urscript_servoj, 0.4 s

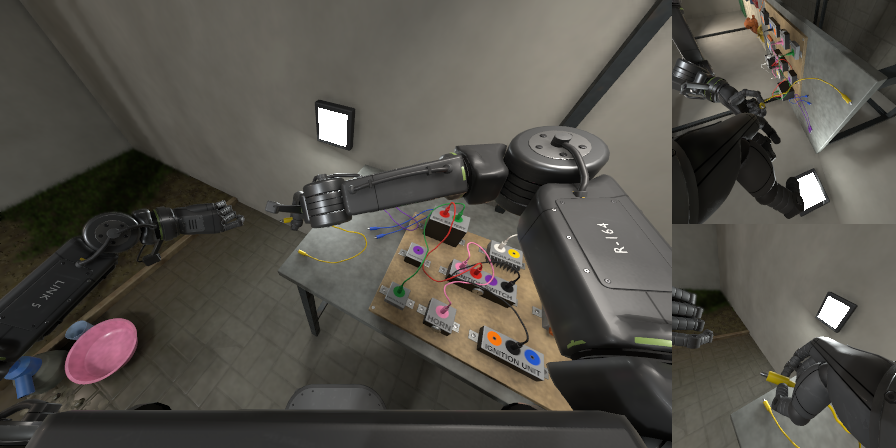R joints 95 17 -103 112 46 -62 115, 473 104 217, -2 41 -91, 100 6 1, 0, tips 13 30 90, 16 48 91, 5 38 52, -9 36 47, -18 35 43. L joints -3 64 1 120 -81 41 73, 493 261 220, 86 -13 -50, 15 99 0, 32, tips 12 -9 91, 13 -70 92, 5 -37 62, -8 -34 56, -18 -33 49. Torso joints 819. Base. Head 0 50. Camera 131 2 620, 64 0 -77, 0 -100 0
servoj([1.6622, 0.2960, -1.7959, 1.9589, 0.8083, -1.0893, 2.0055]) # right
rq_move(253) # right
set_thumb([0.013, 0.030, 0.090]) # right
set_index([0.016, 0.048, 0.091]) # right
set_middle([0.005, 0.038, 0.052]) # right
set_ring([-0.009, 0.036, 0.047]) # right
set_little([-0.018, 0.035, 0.043]) # right
servoj([-0.0534, 1.1139, 0.0125, 2.1009, -1.4182, 0.7088, 1.2823]) # left
rq_move(155) # left
set_thumb([0.012, -0.009, 0.091]) # left
set_index([0.013, -0.070, 0.092]) # left
set_middle([0.005, -0.037, 0.062]) # left
set_ring([-0.008, -0.034, 0.056]) # left
set_little([-0.018, -0.033, 0.049]) # left
set_torso([0.819])
set_base([0.000, 0.000, 0.0000])
set_head([0.0009, 0.8734])

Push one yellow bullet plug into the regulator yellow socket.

servoj([1.9332, 0.3468, -1.6716, 1.9007, 1.2886, -1.1042, 1.4677]) # right
rq_move(255) # right
set_thumb([0.017, 0.046, 0.081]) # right
set_index([0.018, 0.034, 0.082]) # right
set_ring([-0.009, 0.036, 0.046]) # right
rq_move(153) # left
set_thumb([0.013, -0.008, 0.092]) # left
set_ring([-0.008, -0.034, 0.055]) # left
set_base([0.000, 0.000, -0.0001])
set_head([-0.0015, 0.8737])
